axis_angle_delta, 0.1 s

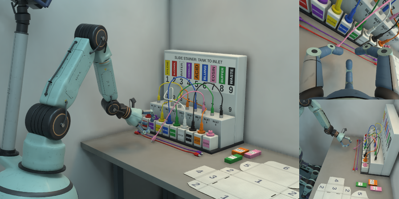R 548 129 106, 86 -7 -51, -3 -100 9, 32, tips 0 -24 132, 21 12 133, -21 12 133. Base. Camera -595 -1218 610, 63 75 -21, 76 -65 0

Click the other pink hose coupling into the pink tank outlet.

position: -0.1 1.8 -1.7; rotation: -0.34 0.82 -0.45 4.3; gripper: 3.2; thumb: 0.0 0.0 0.0; index: 0.0 0.0 0.0; middle: 0.0 0.0 0.0
